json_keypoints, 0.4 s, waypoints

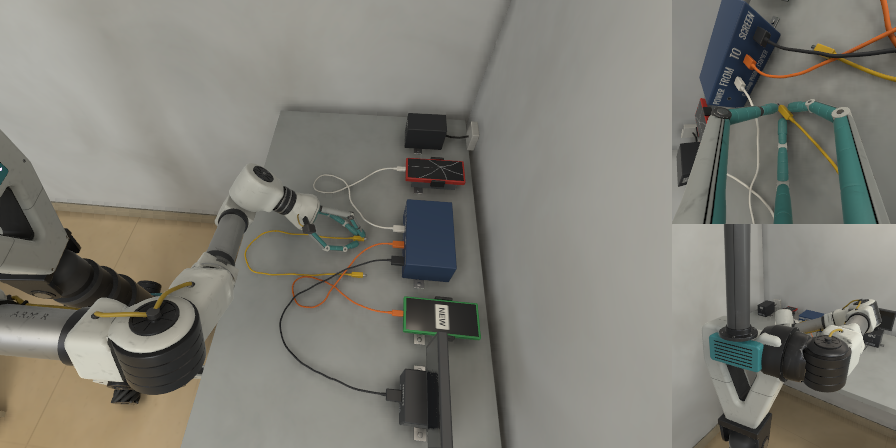R 721 70 13, 74 -6 -67, -66 5 -75, 18, tips 0 -17 200, 14 5 199, -14 5 198. Base. Camera 684 -376 781, -2 54 -84, 100 -2 -3
{"arm": {"points": [632.0, 78.1, 92.9, 733.8, 69.3, 27.1, 708.3, 71.3, -1.4], "thumb": [0.0, -16.9, 199.5], "index": [14.5, 4.7, 198.6], "middle": [-13.6, 4.9, 198.3]}, "base": [0.0, 0.0, 0.000]}

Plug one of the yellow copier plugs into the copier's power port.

{"arm": {"points": [633.0, 77.2, 88.8, 731.1, 68.5, 18.9, 712.1, 70.0, -2.2], "thumb": [0.0, -9.4, 199.5], "index": [8.6, 4.9, 199.7], "middle": [-9.1, 5.2, 199.4]}, "base": [-0.1, 0.1, 0.000]}
